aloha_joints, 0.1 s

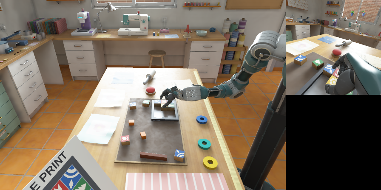R joints -24 14 36 120 -32 -90 108, 217 -571 71, 24 -51 -83, -65 -72 25, 30, tips 15 16 124, 16 78 125, 6 43 74, -10 40 66, -21 39 60. Torso joints 778. Base. Camera 1010 -97 702, -66 -52 -54, -61 79 -2
[-0.424, 0.252, 0.621, 2.089, -0.562, -1.579, 1.887, 0.31, 0.015, 0.016, 0.124, 0.016, 0.078, 0.125, 0.006, 0.043, 0.074, -0.010, 0.040, 0.066, -0.021, 0.039, 0.060, 0.778, 0.000, 0.000, 0.000]

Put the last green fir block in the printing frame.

[-0.534, 0.284, 0.683, 2.133, -0.400, -1.439, 1.812, 0.32, 0.015, 0.015, 0.124, 0.016, 0.078, 0.125, 0.006, 0.043, 0.073, -0.010, 0.040, 0.066, -0.021, 0.039, 0.059, 0.777, 0.000, 0.000, 0.000]
